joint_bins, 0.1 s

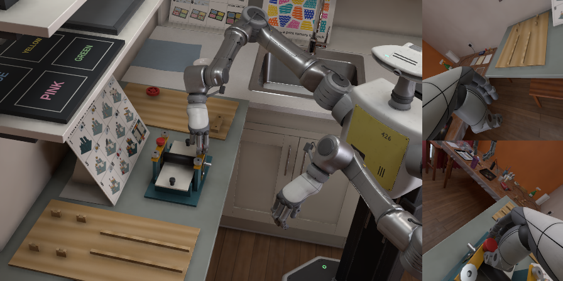R joints 98 98 -97 120 123 -47 -30, 535 -364 152, -2 -1 -100, 51 86 -2, 21, tips 16 33 133, 26 72 135, 7 69 135, -11 44 65. L joints 83 50 -64 140 62 -101 101, 526 58 183, 0 -1 -100, -100 3 0, 30, tips 15 -28 134, 25 -74 135, 7 -73 135, -11 -74 131. Torso joints 727. Base. Camera 1345 787 1235, -48 -64 -60, -83 56 6

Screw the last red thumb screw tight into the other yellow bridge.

126 133 124 141 85 134 188 15 128 128 128 128 128 128 128 128 128 128 128 127 128 128 128 128 128 128 128 73 128 128 128 128 128 128 128 128 128 128 128 128 128 128 128 128
